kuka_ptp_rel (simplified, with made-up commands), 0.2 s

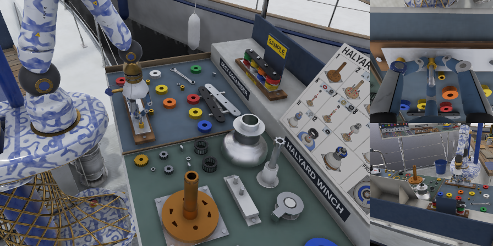R joints -10 13 -15 143 8 24 -67, 338 -17 899, 1 0 -100, 57 82 0, 13, tips 0 -15 147, 14 8 146, -11 6 147. Torso joints 550. Base. Camera 168 -842 1577, 30 69 -66, 92 -39 1

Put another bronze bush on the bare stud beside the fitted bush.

PTP_REL {A1 -0.67, A2 -2.48, A3 -0.66, A4 -0.21, A5 -1.79, A6 2.53, A7 0.91}
GRIP(16.0)
SET_thumb({thumb_x 0.0, thumb_y -3.4, thumb_z 0.9})
SET_index({index_x 2.1, index_y 1.6, index_z 0.6})
SET_middle({middle_x -3.0, middle_y 2.0, middle_z 0.8})
